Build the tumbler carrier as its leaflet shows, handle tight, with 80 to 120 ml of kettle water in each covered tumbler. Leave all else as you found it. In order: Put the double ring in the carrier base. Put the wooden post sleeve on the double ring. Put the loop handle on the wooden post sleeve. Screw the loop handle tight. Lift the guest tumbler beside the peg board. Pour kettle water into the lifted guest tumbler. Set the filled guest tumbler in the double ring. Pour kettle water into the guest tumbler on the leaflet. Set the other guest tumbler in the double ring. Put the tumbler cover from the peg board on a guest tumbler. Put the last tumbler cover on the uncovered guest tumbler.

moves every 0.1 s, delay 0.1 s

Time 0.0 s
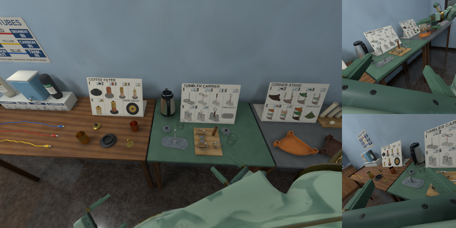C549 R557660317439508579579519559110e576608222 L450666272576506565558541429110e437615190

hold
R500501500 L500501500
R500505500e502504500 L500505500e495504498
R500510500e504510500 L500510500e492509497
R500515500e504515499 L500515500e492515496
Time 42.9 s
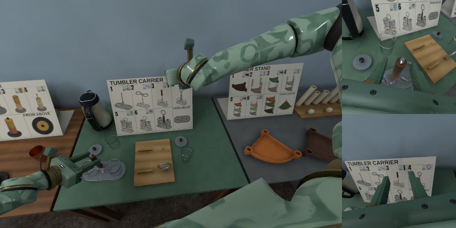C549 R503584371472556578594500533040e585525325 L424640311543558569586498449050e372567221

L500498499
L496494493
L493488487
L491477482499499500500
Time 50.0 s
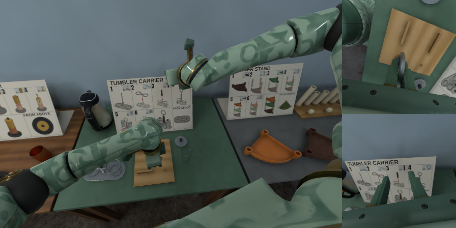C549 R503584372472556578594500534040e585525325 L482642308500600501477499597007e422583268

L463458495499489500500
L460461496499489500500
L454469500499489500500
L450476504499488500500
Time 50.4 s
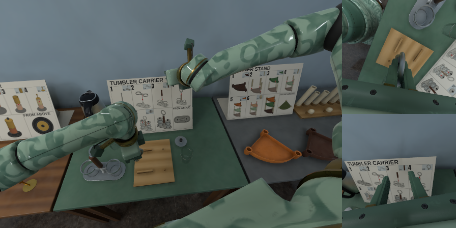C549 R503584372472556578594500534040e585525325 L466624306500600501461499592007e405572267

L447483509499487500500
L446488513500485500500
L449492515500484500500
L454494514500484500500e486496487
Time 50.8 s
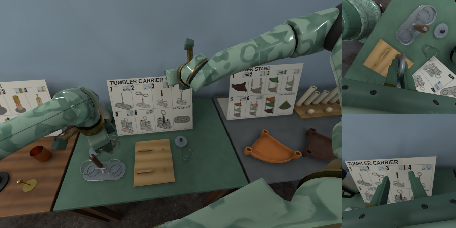C549 R503584372472556578594500534040e585525325 L444616309500600501444500583007e392564259

L464496511500487501500
L476498507500491501500
L489498504
hold
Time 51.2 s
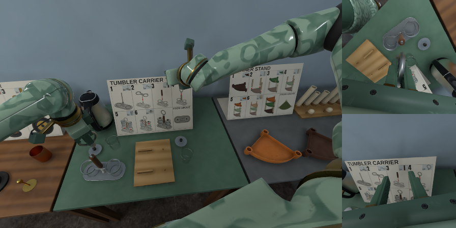C549 R503584371472556578594500534040e585525325 L429615314500600500430500571007e387562255

hold
hold
hold
L497505495500501500500
L494511490499502500500
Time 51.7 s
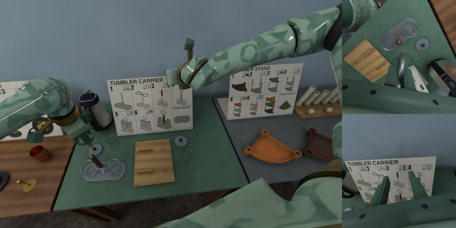C549 R503584371472556578594500533040e585525325 L427615315500600500429499570007e387562255

L492515488498503500500
L492515489498503500500
L496513493
L499510497
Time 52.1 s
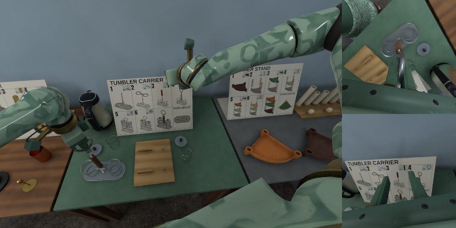C549 R503584371472556578594500534040e585525325 L424621310500600498431501573007e385565251

L500507499
L500506500
L500505500
L501505500
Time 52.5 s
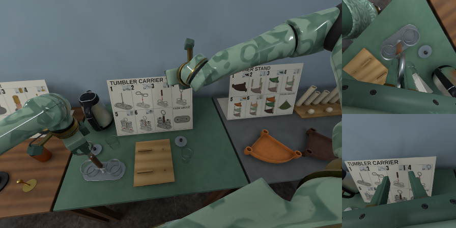C549 R503584371472556578594500533040e585525325 L424624310500600498432501573007e385568250

hold
hold
hold
L500500499500524500500
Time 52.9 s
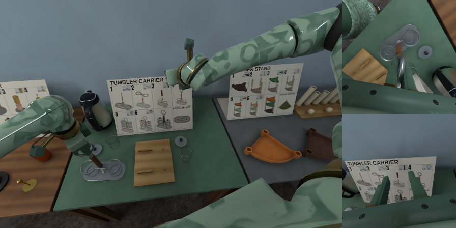C549 R503584372472556578594500533040e585525325 L424626310500600498431501573007e386568250

L500501499500548500500
L500501499500557500500
L500500500500557500500e504510498
L500500499500557501500
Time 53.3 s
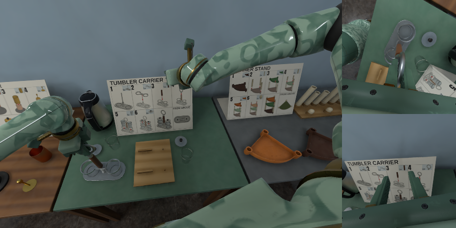C549 R503584371472556578594500534040e585525325 L424626310500600498482502598007e386570249

L500500499500557501500
L500499500500557500500
L499499500500557500500
L499499500501557500500
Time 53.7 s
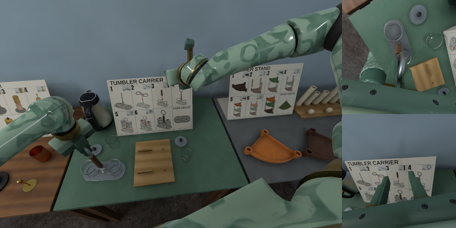C549 R503584372472556578594500533040e585525325 L424627310500600498563502578007e388574249

L499500500501557500500e504510497
L500500500500557501500
L500500500500557501500
L500499500500557500500
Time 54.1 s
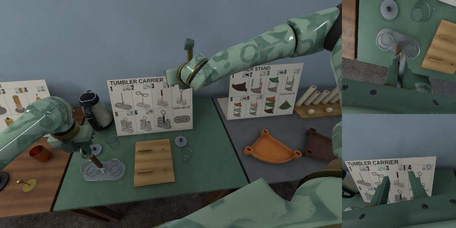C549 R503584372472556578594500534040e585525325 L424627310501600498599500514007e389577248

L500499500500557500500e505509498
L500500500500557500500
L500500500500553500500
L500499500500533500500
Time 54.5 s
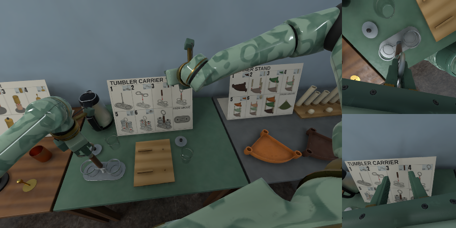C549 R503584371472556578594500534040e585525325 L424627310500600498567498426007e391580247

L501498500500512500500
hold
hold
L501499500500501500540
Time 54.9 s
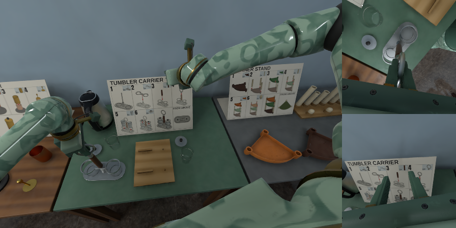C549 R503584371472556578594500533040e585525325 L424627310501600498543498410007e392581247

L501499500500501500540
L500499499500500500540
L499500499500499500533
hold
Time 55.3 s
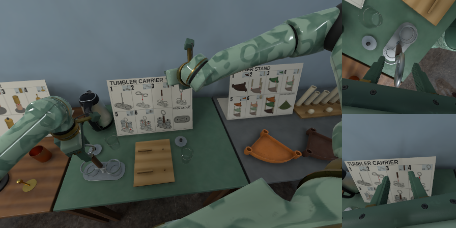C549 R503584372472556578594500533040e585525325 L424627310501600498542498409073e391581247

L500500499500500500500
L501499499500497500500
L501498500500477500500
L500498500500456500500
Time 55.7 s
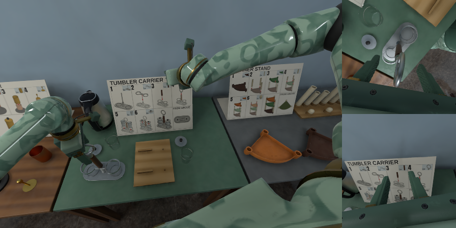C549 R503584371472556578594500533040e585525325 L424627310501600498548498412080e391581247

L500499499500446500500
L500499499501445500500e497495500
L500499500501445500500
L500499500500444500500
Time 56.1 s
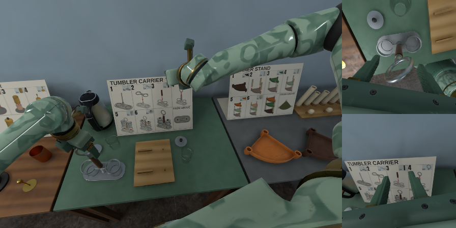C549 R503584372472556578594500533040e585525325 L424626310500600499596499473080e390578248

L500499499500444500500
L501499499500445499500
L501499500500445499500
L501500500500445500500
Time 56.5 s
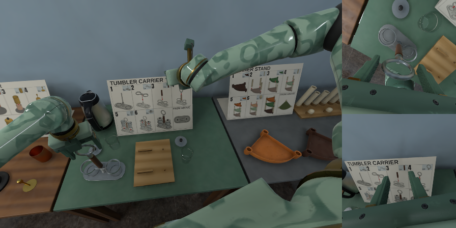C549 R503584372472556578594500533040e585525325 L424626310501600498584500554080e388575248

L500500500500444500500e498496502
L500500499500444500500
L500499499500445500500
L500499500500445500500
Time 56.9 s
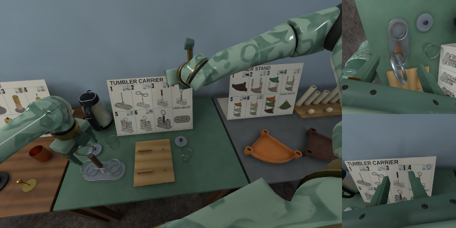C549 R503583371472556578594500534040e585525325 L424626309500600498516502599080e387572249

L501499500500445500500
L501499500500444500500
L500499500500445500500
L500500500500445499500
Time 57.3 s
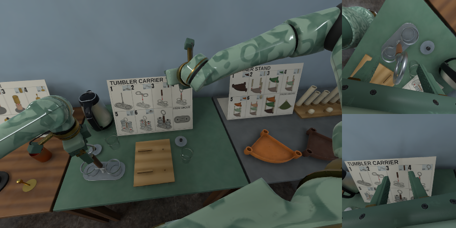C549 R503583371472556578594500533040e585525325 L424626310499600498437501578080e386568250

L500500500500444499500
L500500499500444500500e499496501
L500499500500445500500
L501499500500445500500
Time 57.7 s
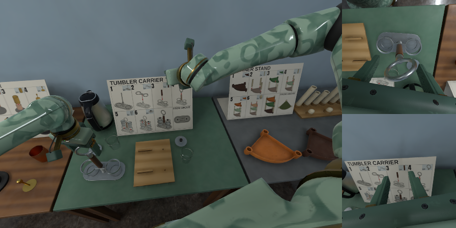C549 R503583371472556578594500533040e585525325 L424626310500600497400500505080e385566251

L500499500500444500500
L500499500501445500500
L500500499501445500500
L500500499500445499500
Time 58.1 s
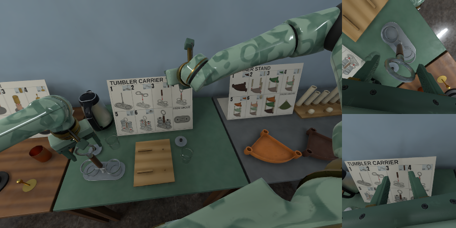C549 R503584371472556578594500533040e585525325 L424626310500600498429499429080e384562252

L500499500500444499500
L500499500500448500500
L500499499500468500500
L500500499500489500500
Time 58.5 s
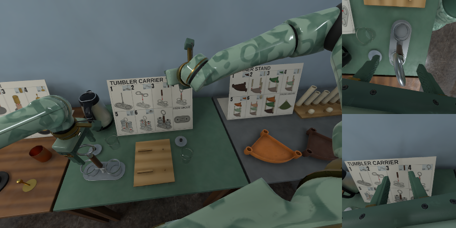C549 R503584371472556578594500533040e585525325 L424626310500600498499498400080e384559252

hold
hold
L500499500500500500460
L500499500500500500460
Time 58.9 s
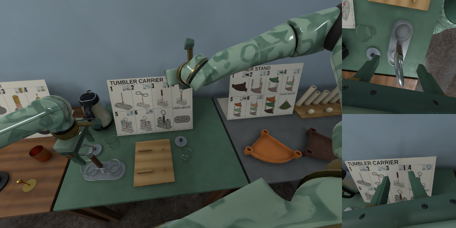C549 R503584371472556578594500533040e585525325 L424626310501600498503498400079e384559252

L500499499500500500460
L500500499500500500460
hold
L500500500
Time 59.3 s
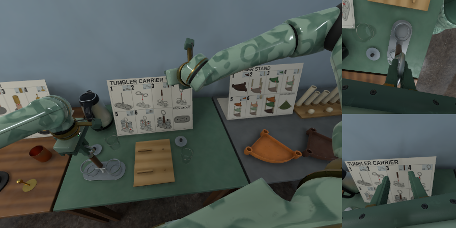C549 R503583372472556578594500533040e585525325 L424626310501600498503498400007e383559252

L500500500500504500500
L500500500500523500500
L500501500500544500500
L500502500500553500500e502511497
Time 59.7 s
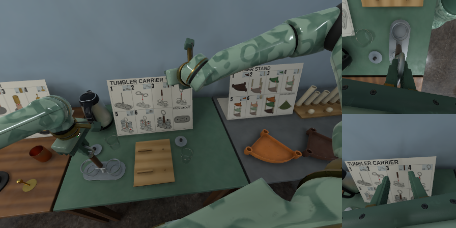C549 R503583371472556578594500533040e585525325 L424626310501600498480498402007e384559252

L500502500500555500500
L500502500500555500500
L500502501500555500500
L500502501500555500500
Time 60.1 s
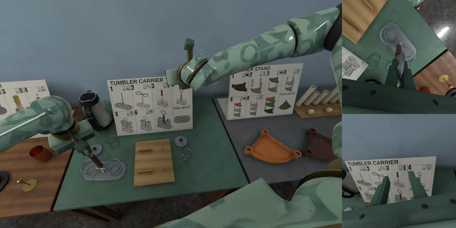C549 R503584372472556578594500533040e585525325 L424626310501600498414499448007e384563251

L501502500500555501500
L501502500500555501500
L501502500500555500500e504511499
L502502500500556500500
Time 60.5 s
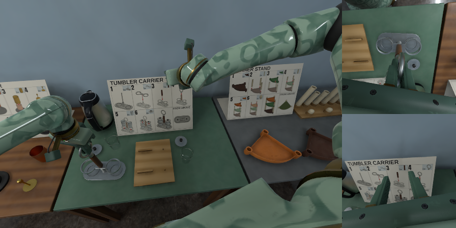C549 R503584372472556578594500533040e585525325 L424626310500600498404501528007e385565251

L502502500500555501500
L502502500500555501500
L503502500500555501500
L503502500500555501500
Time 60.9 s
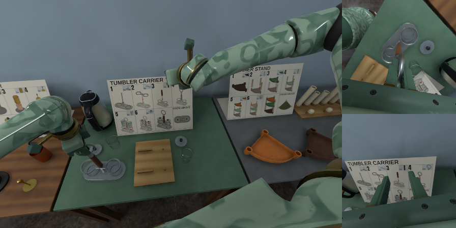C549 R503584372472556578594500534040e585525325 L423626310500600498456501590007e386569250

L503502499499555501500e505510499
L503502499499556501500
L503502499500555500500
L502503499500555500500
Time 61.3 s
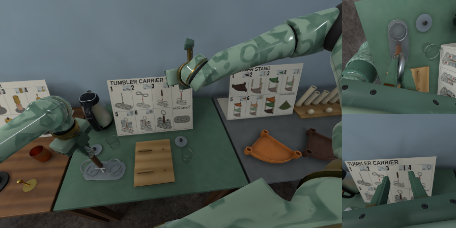C549 R503584372472556578594500533040e585525325 L424626310500600498537502593007e387572249

L502502498500556500500
L502502498500556500500
L502502498500555500500e505511498
L502502498500555500500
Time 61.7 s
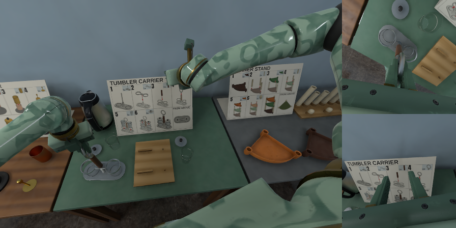C549 R503584372472556578594500533040e585525325 L423626310500600499594500535007e388574248

L501502498500555500500
L501503498500555500500
L500503498500555500500
L500503498500555500500e505510498
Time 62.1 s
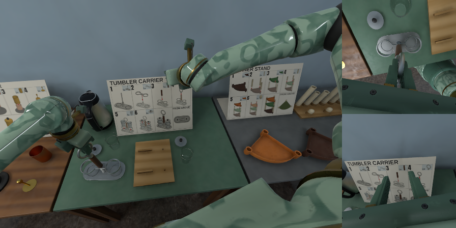C549 R503584371472556578594500534040e585525325 L424626310501600499593499464007e389578248

L499503499500551500500
L499503499500532500500
L499502498500512500500
L499502498
